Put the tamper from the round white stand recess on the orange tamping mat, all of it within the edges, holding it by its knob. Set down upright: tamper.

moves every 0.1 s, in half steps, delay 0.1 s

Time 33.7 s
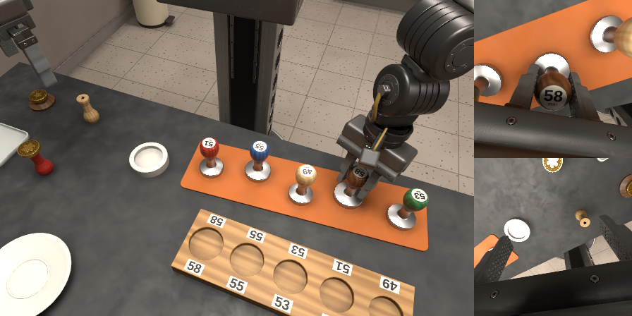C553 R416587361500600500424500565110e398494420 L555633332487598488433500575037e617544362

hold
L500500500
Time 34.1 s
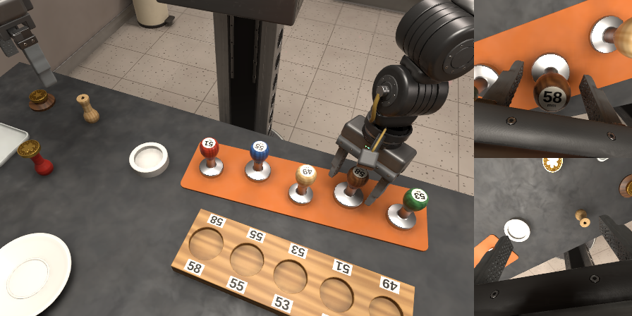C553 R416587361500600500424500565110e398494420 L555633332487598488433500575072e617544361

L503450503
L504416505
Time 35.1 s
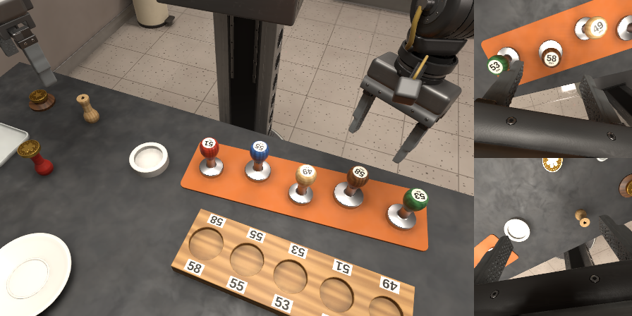C553 R416587361500600500424500565110e398494420 L557603334487598488433500575072e620529370

hold
hold
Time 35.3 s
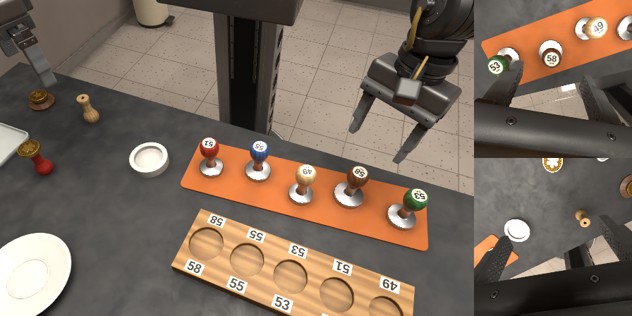C553 R416587361500600500424500565110e398494420 L557603334487598488433500575072e620529370

hold
hold
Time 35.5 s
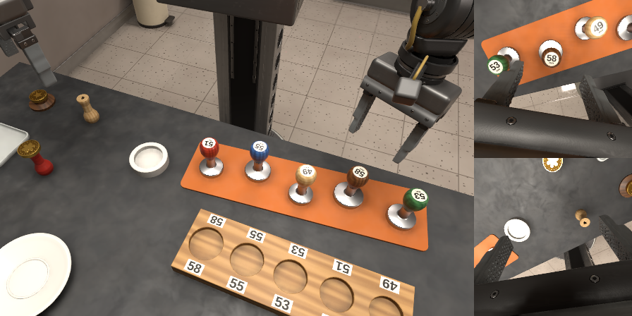C553 R416587361500600500424500565110e398494420 L557603334487598488433500575072e620529370

hold
hold
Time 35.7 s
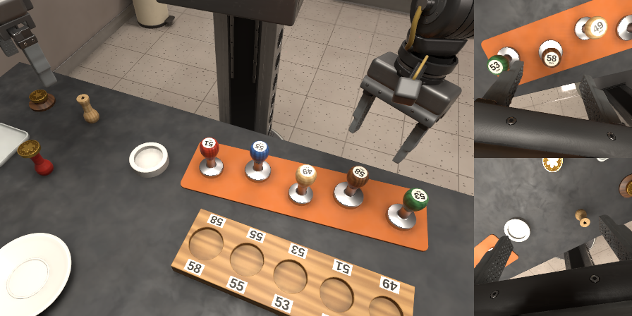C553 R416587361500600500424500565110e398494420 L557603334487598488433500575072e620529370

hold
hold
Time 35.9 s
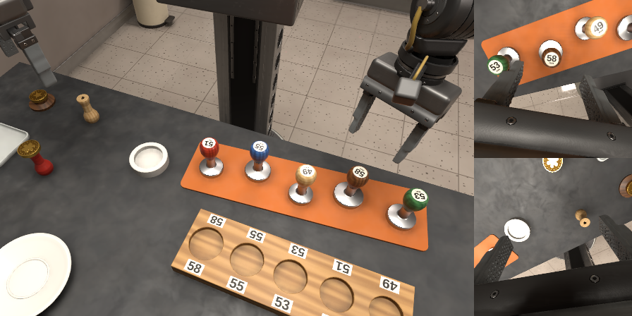C553 R416587361500600500424500565110e398494420 L557603334487598488433500575072e620529370

done
